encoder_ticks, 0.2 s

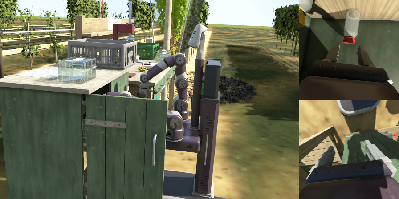R joints -13 1 -5 131 0 53 13, 318 -129 161, 0 0 -100, 0 100 0, 94. L joints 15 66 -12 56 117 -52 -88, 659 511 136, 25 79 -56, -96 30 -1, 56. Torso joints 347. Camera -126 1948 792, 18 -95 -26, -98 -20 4
1898,2056,1994,3537,2046,2652,2199,94,2219,2803,1917,2686,3382,1460,1047,56,347

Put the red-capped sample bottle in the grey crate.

1898,2056,1994,3537,2046,2652,2199,94,2241,2863,1910,2608,3397,1465,1011,56,347
